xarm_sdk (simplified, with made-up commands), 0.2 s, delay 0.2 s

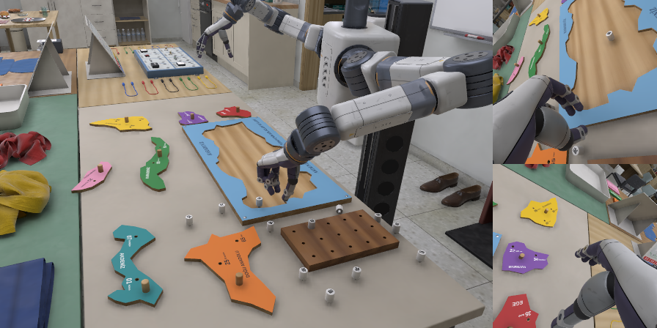R 500 -241 229, 0 0 -100, 100 0 0, 96, tips 15 -12 123, 21 106 124, 4 106 125, -13 107 122, -28 104 102. L 314 505 71, 2 0 -100, -59 81 -1, 22, tips 15 -29 124, 24 -65 125, 6 -66 125, -10 -40 66, -21 -39 60. Base. Camera 410 1294 549, -2 -89 -46, -100 2 1
right.set_servo_cartesian([500.1, -240.7, 229.4, -180.0, 0.0, 90.0])
right.set_gripper_position(850)
right.move_thumb(15.0, -12.0, 123.1)
right.move_index(21.1, 105.7, 124.2)
right.move_middle(4.0, 106.3, 125.3)
right.move_ring(-12.5, 106.7, 121.6)
right.move_little(-28.1, 104.4, 102.2)
left.set_servo_cartesian([314.1, 505.1, 71.4, -179.3, 0.9, -144.0])
left.set_gripper_position(191)
left.move_thumb(14.9, -28.6, 124.1)
left.move_index(23.8, -64.7, 124.9)
left.move_middle(6.3, -65.7, 124.9)
left.move_ring(-9.8, -40.1, 66.0)
left.move_little(-21.1, -39.3, 59.6)
base.move(0.0, 0.0, 0.0)

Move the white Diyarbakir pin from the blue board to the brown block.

right.set_servo_cartesian([500.0, -240.7, 229.5, -180.0, 0.0, 90.0])
left.set_servo_cartesian([357.1, 467.9, 67.4, -179.8, 0.0, -130.4])
left.move_thumb(14.8, -28.4, 123.9)
left.move_index(23.8, -64.6, 125.0)
left.move_middle(6.3, -65.6, 124.9)
left.move_ring(-9.9, -40.3, 65.5)
left.move_little(-20.8, -39.3, 59.6)
